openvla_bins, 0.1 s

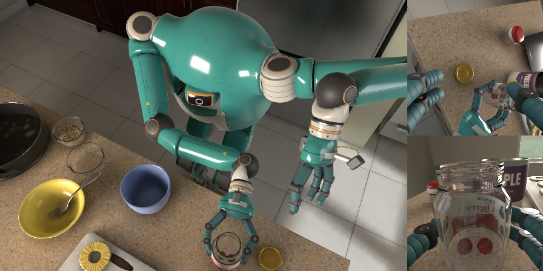R 54 277 738, -26 83 -49, -96 -21 16, 63, tips 0 -42 145, 12 38 146, -12 38 146. L 215 138 658, -15 95 29, -73 10 -68, 72, tips 0 45 146, 12 -44 147, -12 -44 147. Camera 816, -1 -60 -80

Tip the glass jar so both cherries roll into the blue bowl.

128 122 120 139 126 128 96 128 128 128 128 128 128 128 128 128 128 128 128 128 128 128 145 128 128 128 128 128 128 128 128 128
